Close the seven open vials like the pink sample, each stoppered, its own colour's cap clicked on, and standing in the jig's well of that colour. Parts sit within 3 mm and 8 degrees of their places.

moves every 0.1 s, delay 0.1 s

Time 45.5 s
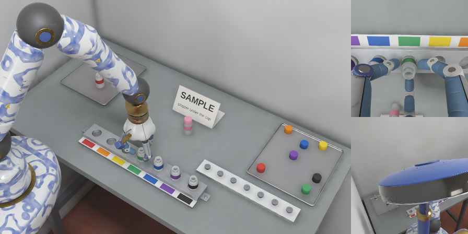C545 R470765476501600500456500590038t500472646i523513645m477513646e424639457

R498452509500500501500t500499501i502501501m499501501
R496459525
R493473540
R491489551
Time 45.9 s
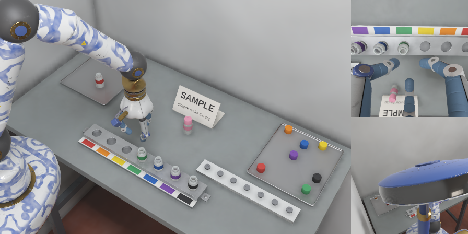C545 R469748484500600500456500590042t500471647i525514647m475514647e414633453

R490500555
R489506555e503511529
R489507555e503512530
R489506556
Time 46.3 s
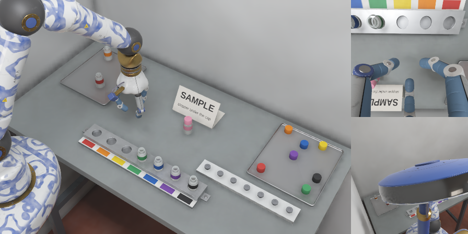C545 R464748507500600499456500590042t500471647i525514647m475515647e414635463

R490506555
R489507555
R489507555
R489507555
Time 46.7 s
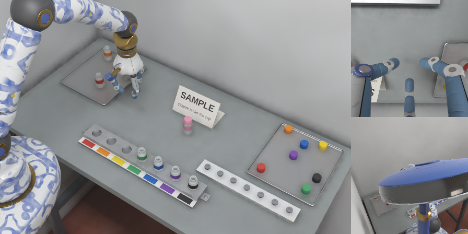C545 R460750528499600499456500590042t500471647i525514647m475515647e415642476

R490507555
R490507555
R490507554
R490508552
